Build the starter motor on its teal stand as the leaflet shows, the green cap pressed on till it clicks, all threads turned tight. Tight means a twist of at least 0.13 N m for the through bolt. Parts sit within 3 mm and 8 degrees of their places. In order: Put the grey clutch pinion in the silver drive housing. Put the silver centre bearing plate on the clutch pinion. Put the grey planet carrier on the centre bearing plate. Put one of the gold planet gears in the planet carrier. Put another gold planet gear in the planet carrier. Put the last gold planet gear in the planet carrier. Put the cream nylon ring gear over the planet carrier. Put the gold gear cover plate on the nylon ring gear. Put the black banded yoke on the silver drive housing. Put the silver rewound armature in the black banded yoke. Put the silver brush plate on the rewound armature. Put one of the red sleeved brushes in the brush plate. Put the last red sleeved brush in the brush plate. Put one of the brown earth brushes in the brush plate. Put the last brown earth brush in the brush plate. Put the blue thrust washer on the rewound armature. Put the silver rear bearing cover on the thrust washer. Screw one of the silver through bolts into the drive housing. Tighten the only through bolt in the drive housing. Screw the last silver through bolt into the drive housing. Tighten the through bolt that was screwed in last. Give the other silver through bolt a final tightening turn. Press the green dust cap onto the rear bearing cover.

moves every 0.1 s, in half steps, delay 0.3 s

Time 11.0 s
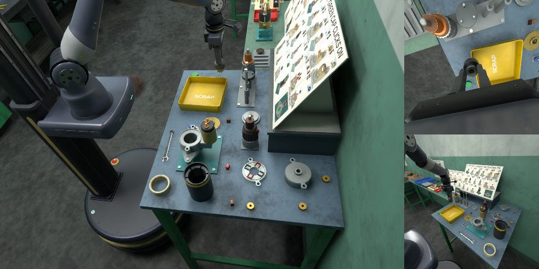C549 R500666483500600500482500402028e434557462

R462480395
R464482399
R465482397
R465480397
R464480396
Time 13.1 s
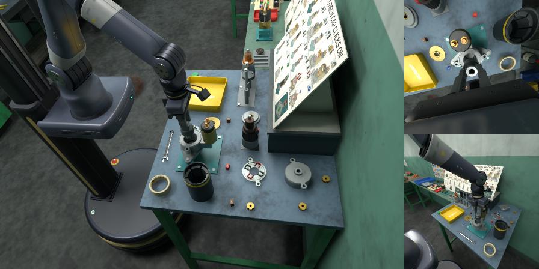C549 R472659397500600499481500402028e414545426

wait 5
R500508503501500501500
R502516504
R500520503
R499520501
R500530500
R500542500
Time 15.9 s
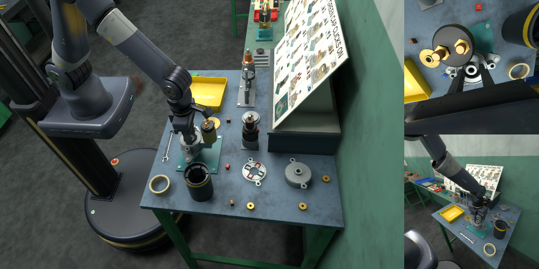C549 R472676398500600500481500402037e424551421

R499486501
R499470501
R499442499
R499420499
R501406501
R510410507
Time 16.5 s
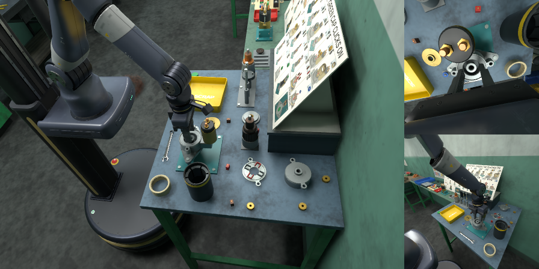C549 R472672398500600500481500402037e422550422

R532432519
R554460533500500500533
R575484544
R586498552
R592514555
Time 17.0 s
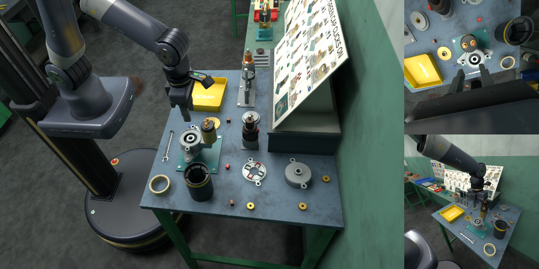C549 R477650401500600500482500402038e412544429

R589528552
R585542550
R579552548
R579558548
R576560545
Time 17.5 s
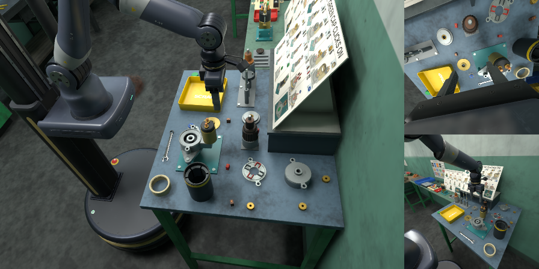C549 R501653415499600500482500402070e427551432

R572566541
R560572535
R537578522
R516582510
R504562501
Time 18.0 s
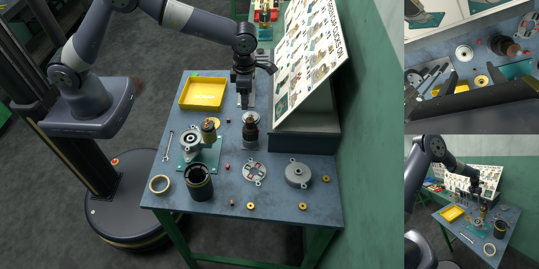C549 R520668427499600500482500402070e446568436

R499538499
R499516499
R499504499500502500500
hold
hold
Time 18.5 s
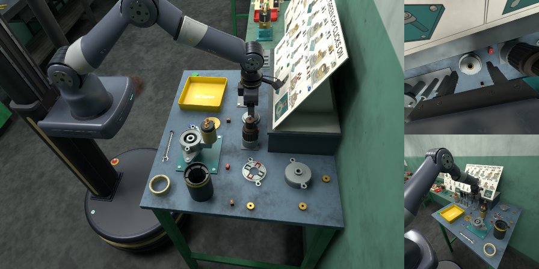C549 R525687430500600501482500402070e455580437

hold
hold
R496498499
hold
hold
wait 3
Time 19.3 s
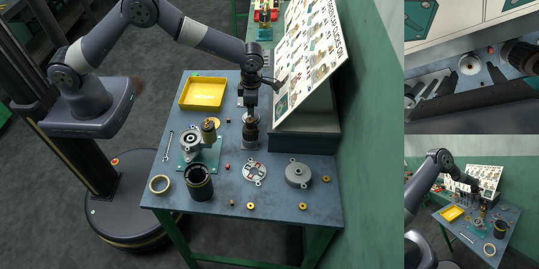C549 R525687430500600500481500402070e455580436

hold
R499504501
R499512504
R497524506
R497532506499498499500
R499528504
R499518501
R499508499
hold
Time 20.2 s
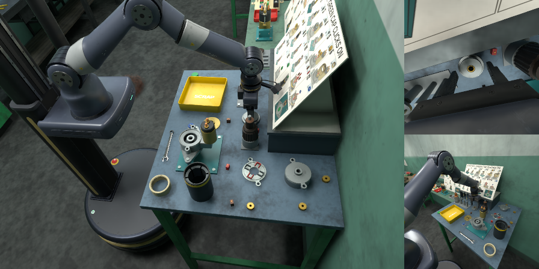C549 R525692431500600500481500402070e457583437

hold
R499498499500500500481
hold
hold
R497500500
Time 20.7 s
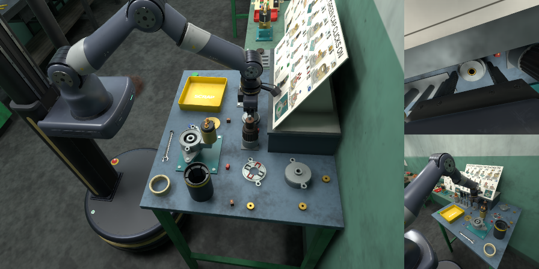C549 R525695431500600500481500402070e458584437

hold
hold
R497500500500500500494
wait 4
R499486499
R499470499
R499442499
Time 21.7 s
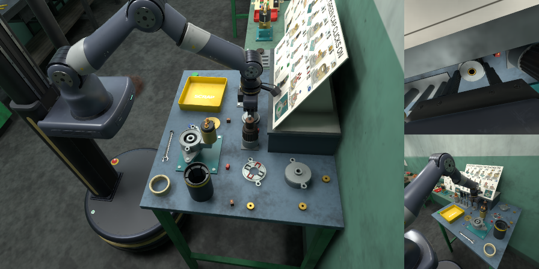C549 R525695431500600500481500402056e458584437

R496418499
R491404495
R481400488
R460412475
R438424463
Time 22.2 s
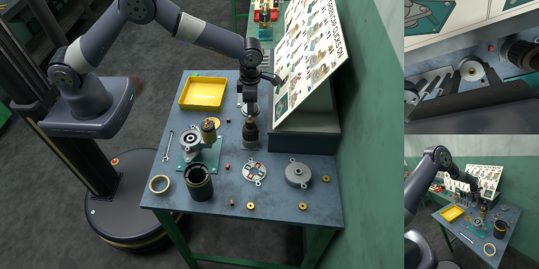C549 R525681431500600500482500402056e454578437

R427432455
R424436455
R423438454
R423438454
R420446451
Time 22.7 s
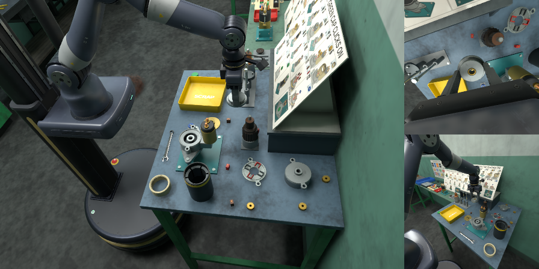C549 R511659422500600500482500402056e439560435

R414456448
R411474445
R413490447
R420506451
R433520460
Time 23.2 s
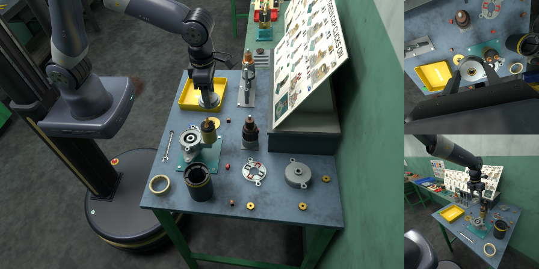C549 R489645409501600500482500402056e420547432

R456544474
R479566488
R493580496
R497578497
R499558499
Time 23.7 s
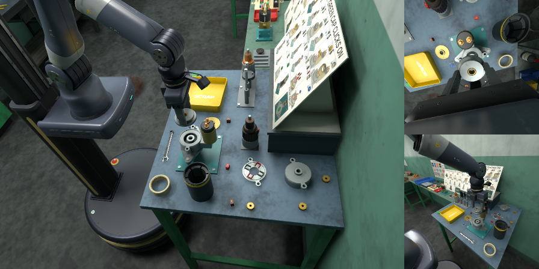C549 R472652398500600500481500402056e410543429

R500536500501500499500
R499514501
hold
hold
hold
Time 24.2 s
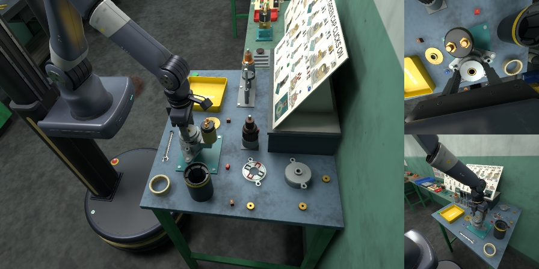C549 R472668398500600500481500402056e419548424

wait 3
R500504500
R500510500
R499514501
R497516500
R497514500
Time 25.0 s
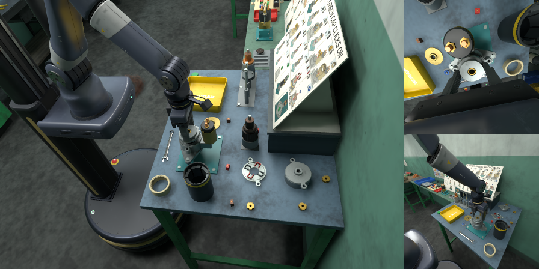C549 R472669398500600500481500402056e419548424

R499510499
R500504500
hold
R499498501500500500500
hold
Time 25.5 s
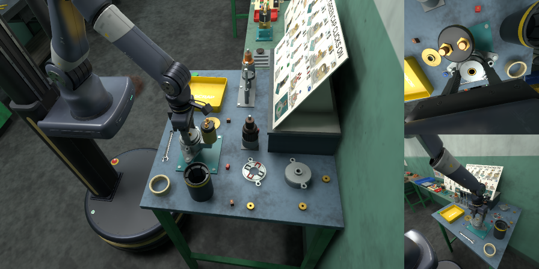C549 R472673398500600500481500402056e422550422

R499500499500500500510
R499500499500500500509
hold
hold
hold
hold
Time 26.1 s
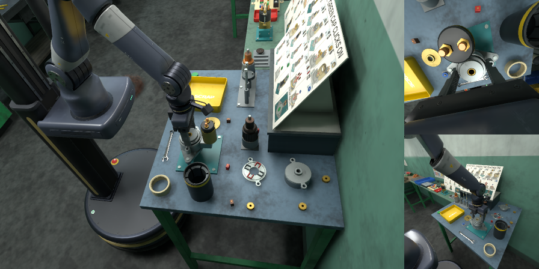C549 R472673398500600500481500402065e422550422

hold
hold
R499500501
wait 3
R500486500
R500468500500504500500
R499442499500510500500
R497422500500516500500
R500416503500520500500
R504424507500518500500
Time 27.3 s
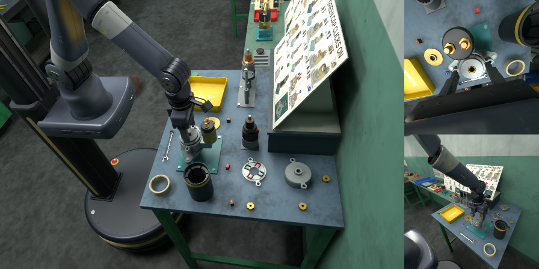C549 R472669398500600500479500402065e420549423

R516446524500516500500
R532468542500516500500
R548486563500520500500
R558496578500522500500
R564500586500524500500
